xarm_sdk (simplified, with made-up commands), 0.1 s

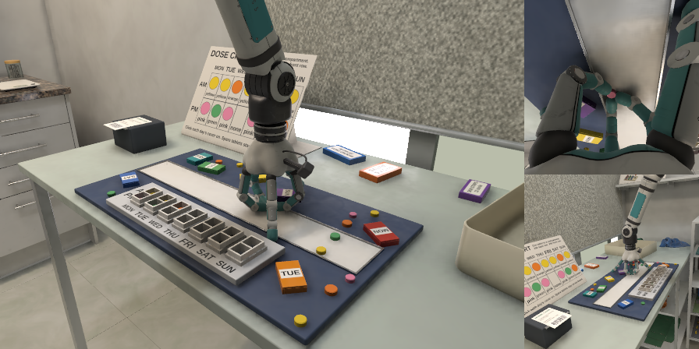R 611 31 13, 0 0 -100, -52 86 0, 11, tips 0 -14 132, 111 -36 131, 8 11 131, -7 10 132, -110 -36 132. Base. Camera 151 -470 383, 61 69 -40, 75 -66 -1
arm.set_servo_cartesian([610.9, 30.8, 13.3, 180.0, 0.3, -148.8])
arm.set_gripper_position(57)
arm.move_thumb(0.0, -14.2, 131.5)
arm.move_index(110.6, -35.8, 131.1)
arm.move_middle(7.8, 10.6, 131.5)
arm.move_ring(-7.4, 10.2, 131.5)
arm.move_little(-110.1, -35.8, 131.7)
base.move(0.0, 0.0, 0.0)

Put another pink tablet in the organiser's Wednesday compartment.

arm.set_servo_cartesian([610.4, 30.8, 20.1, 180.0, 0.2, -148.8])
arm.set_gripper_position(39)
arm.move_thumb(0.0, -13.2, 131.1)
arm.move_index(104.6, -33.8, 136.1)
arm.move_middle(7.6, 9.6, 131.1)
arm.move_ring(-7.3, 9.3, 131.2)
arm.move_little(-106.1, -34.8, 135.7)
base.move(-0.2, -0.2, 0.0)
